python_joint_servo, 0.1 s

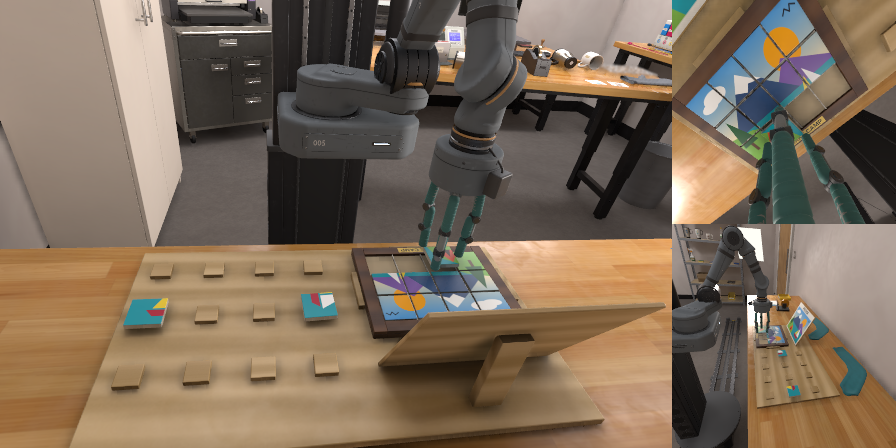R joints -65 60 22 132 -8 29 -1, 397 169 54, 0 0 -100, 0 -100 0, 59. Torso joints 736. Base. Camera 931 -130 483, -81 16 -56, 14 99 8
arm.servo_j([-1.142, 1.044, 0.392, 2.311, -0.134, 0.505, -0.025])
arm.gripper.move(0.059)
torso.move(0.736)
base.move(0.000, 0.000, 0.000)

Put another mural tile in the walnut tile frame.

arm.servo_j([-1.143, 1.045, 0.399, 2.312, -0.132, 0.496, -0.023])
arm.gripper.move(0.048)
